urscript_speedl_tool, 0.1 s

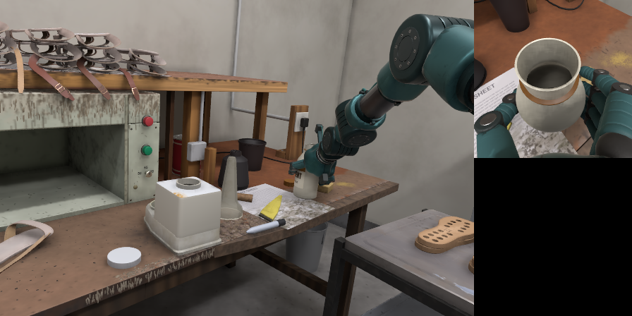R 248 304 1103, -11 57 81, 99 0 14, 76, tips 0 -50 144, 35 44 146, 12 44 146, -12 44 146, -35 44 146. Camera 383, 2 24 97, 100 -8 0

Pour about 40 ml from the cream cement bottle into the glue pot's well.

speedl(in_tool([0.000, 0.000, 0.000, 0.00, 0.00, 0.00]), a=5)
rq_move(120)
set_thumb([0.000, 0.016, 0.000])
set_index([0.000, -0.015, 0.000])
set_middle([0.000, -0.015, 0.000])
set_ring([0.000, -0.015, 0.000])
set_little([0.000, -0.015, 0.000])
